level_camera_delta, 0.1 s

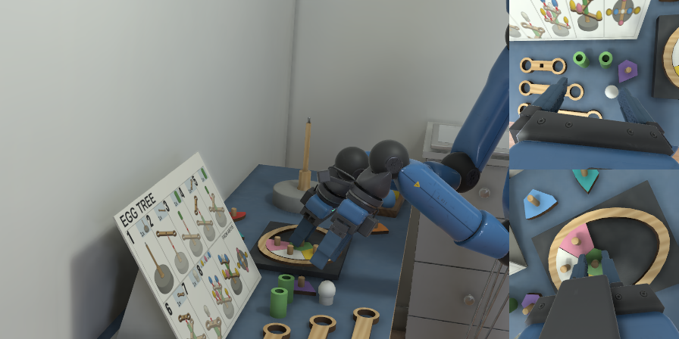R 136 640 1638, -43 87 23, 48 0 88, 28. L 166 573 1369, -47 88 -4, 34 23 91, 94. Base. Camera 686, 1 28 96, 100 -5 0

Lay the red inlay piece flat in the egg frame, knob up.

R500494500 L500500500 B500500500
